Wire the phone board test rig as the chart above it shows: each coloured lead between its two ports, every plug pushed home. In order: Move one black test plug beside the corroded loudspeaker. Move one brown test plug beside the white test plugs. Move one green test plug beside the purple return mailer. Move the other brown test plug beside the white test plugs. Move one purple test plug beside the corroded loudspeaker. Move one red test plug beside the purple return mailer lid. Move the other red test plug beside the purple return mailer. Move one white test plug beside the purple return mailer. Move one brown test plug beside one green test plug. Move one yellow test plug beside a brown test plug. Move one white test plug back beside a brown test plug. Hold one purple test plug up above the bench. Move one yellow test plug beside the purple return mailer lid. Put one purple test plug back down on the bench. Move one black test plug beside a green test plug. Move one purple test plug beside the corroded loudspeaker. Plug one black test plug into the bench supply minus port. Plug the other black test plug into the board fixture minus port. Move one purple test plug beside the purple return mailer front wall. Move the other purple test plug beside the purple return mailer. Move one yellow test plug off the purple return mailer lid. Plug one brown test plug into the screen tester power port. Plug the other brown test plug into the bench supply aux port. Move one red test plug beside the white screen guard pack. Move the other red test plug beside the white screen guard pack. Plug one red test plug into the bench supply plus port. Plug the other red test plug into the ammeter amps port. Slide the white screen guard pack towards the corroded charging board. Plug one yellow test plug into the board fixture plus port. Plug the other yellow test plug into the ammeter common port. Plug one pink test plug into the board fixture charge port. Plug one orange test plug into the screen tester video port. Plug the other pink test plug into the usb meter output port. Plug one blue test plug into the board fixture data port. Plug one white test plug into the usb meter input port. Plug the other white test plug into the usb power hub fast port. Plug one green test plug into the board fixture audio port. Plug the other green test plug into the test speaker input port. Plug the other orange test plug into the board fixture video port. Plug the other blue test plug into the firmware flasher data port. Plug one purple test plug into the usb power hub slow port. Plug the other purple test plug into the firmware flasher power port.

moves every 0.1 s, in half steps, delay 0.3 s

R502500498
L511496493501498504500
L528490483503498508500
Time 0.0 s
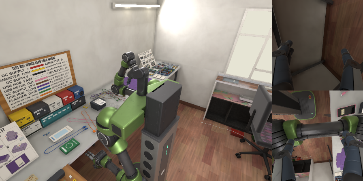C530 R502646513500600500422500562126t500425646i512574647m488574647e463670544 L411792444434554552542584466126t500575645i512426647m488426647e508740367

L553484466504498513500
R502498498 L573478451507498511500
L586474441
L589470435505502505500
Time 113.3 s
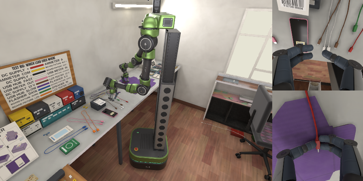C530 R466743716490599510424486563005t500489626i512511630m488511630e506644662 L448715562500600495552504586021t500519630i512481630m488481631e520655520

R502492496t500497500i500503500m500503500
R503478494506502503500t500496500i500504499m500504499
R503460492506508503500t500496500i500504499m500504499
R498440482508516503500t500497501i500504500m500504500
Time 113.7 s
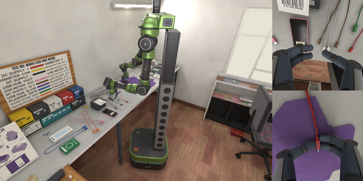C530 R466742717489599512424484562007t500488626i512513631m488513631e507645661 L448715562500600495552504586021t500519630i512481630m488481631e520655520

R494428467507522505500t500497501
R499434433505530507500t500497502
R507448398501536508500
R515470365497542508500t500498502
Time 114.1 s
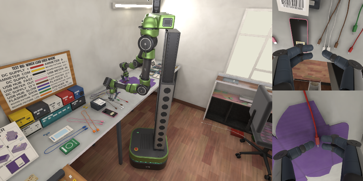C530 R466736715488598516427480566016t500484627i512517630m488517630e510648656 L448715563500600495552504586021t500519630i512481630m488481631e520655520

R522484346495546507500
R528492332490550503500
R531494324486554498500
R529494322484556496500
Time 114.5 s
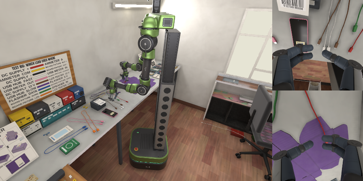C530 R466728699488597519443477579020t500481629i512518631m488518631e520653643 L448715562500600495552504586021t500519630i512481630m488481631e520655520

R527496324487556494500
R522496327489558495500
R520498329491558495500
R520498329492560497500
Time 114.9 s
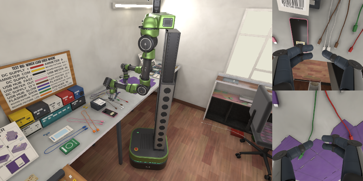C530 R471727672494598517468482593020t500481629i512518631m488518631e533655628 L448715562500600495552504586021t500519630i512481630m488481631e520655520

R520500329494562497500
R520500331494562499500
R521500333494560501500
R523500338490558503500
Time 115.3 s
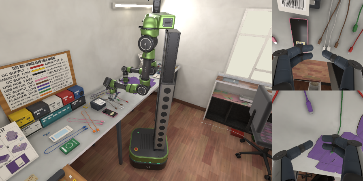C530 R473727644502599514499486599020t500481629i512518631m488518631e548653621 L448715562500600495552504586021t500519630i512481630m488481631e520655520

R522500344487556504500
R521502355485550506500
R517506371485544508500
R515516397489534507500
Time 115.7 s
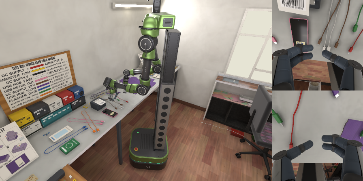C530 R476727618506599511532488594020t500481629i512518631m488518631e562650627 L448715562500600495552504586021t500519630i512481630m488481631e520655520

R514522421493526505500
R510520451
hold
hold
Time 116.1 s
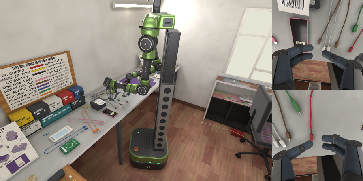C530 R479729598505600504553494584020t500481629i512518631m488518631e564649639 L448715562500600495552504586021t500519630i512481630m488481631e520655520

hold
hold
hold
hold
R500516500500502502500
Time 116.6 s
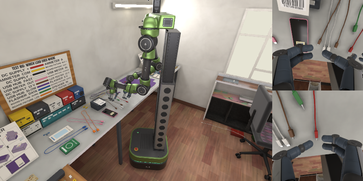C530 R480731594504600502557496582020t500481629i512518631m488518631e562649642 L448715562500600495552504586021t500519630i512481630m488481631e520655520

R498532502
R496548501500502500500
R496552499500502500500
R498548500
R500542500
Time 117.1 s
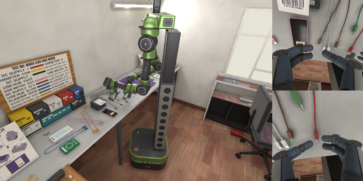C530 R479734594504600502558496582020t500481629i512518631m488518631e562649642 L448715562500600495552504586021t500519630i512481630m488481631e520655520

R500532500
R502526500
R502516500
hold
